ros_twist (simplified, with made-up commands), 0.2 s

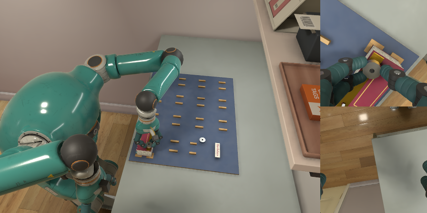R 371 -346 1073, 0 0 -100, 0 100 0, 126, tips 0 -75 146, 12 74 147, -12 74 147. L 388 13 889, 0 0 -100, -79 -61 0, 16, tips 0 17 145, 12 -16 146, -12 -16 146. Base. Camera 615 -610 1754, -19 68 -70, 96 27 0

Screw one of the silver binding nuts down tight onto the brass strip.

right_twist: {linear: {x: 0.000, y: 0.000, z: 0.000}, angular: {x: 0.00, y: 0.00, z: 0.00}}
right_gripper: {position: 0.126}
right_thumb: {thumb_x: 0.000, thumb_y: 0.000, thumb_z: 0.000}
right_index: {index_x: 0.000, index_y: 0.000, index_z: 0.000}
right_middle: {middle_x: 0.000, middle_y: 0.000, middle_z: 0.000}
left_twist: {linear: {x: 0.000, y: 0.004, z: 0.000}, angular: {x: 0.00, y: -0.01, z: -2.22}}
left_gripper: {position: 0.001}
left_thumb: {thumb_x: 0.000, thumb_y: 0.000, thumb_z: 0.000}
left_index: {index_x: 0.000, index_y: 0.000, index_z: 0.000}
left_middle: {middle_x: 0.000, middle_y: 0.000, middle_z: 0.000}
cmd_vel: {linear: {x: 0.000, y: 0.000}, angular: {z: 0.00}}
